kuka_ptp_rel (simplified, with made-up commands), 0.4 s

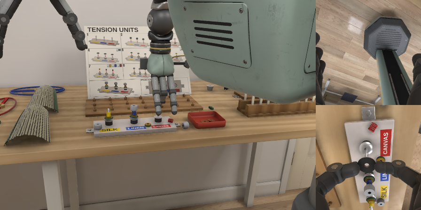R joints 104 24 -117 111 -65 5 17, 465 -101 80, -1 1 -100, -92 39 1, 19, tips 0 -21 129, 23 86 142, 0 16 130, -23 92 138. L joints 147 53 -123 139 -75 32 -99, 360 245 282, 0 0 -100, 0 -100 0, 126, tips 0 76 145, 23 -74 147, 0 -74 147, -23 -74 147. Torso joints 706. Base. Camera -178 380 356, 76 -56 -34, -59 -81 2

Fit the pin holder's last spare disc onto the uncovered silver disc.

R: PTP_REL {A1 -1.79, A2 -0.39, A3 -0.81, A4 -0.98, A5 0.98, A6 -1.62, A7 -0.63}
R: GRIP(4.0)
L: PTP_REL {A1 0.03, A2 0.04, A3 0.02, A4 0.07, A5 -0.01, A6 0.01, A7 0.04}
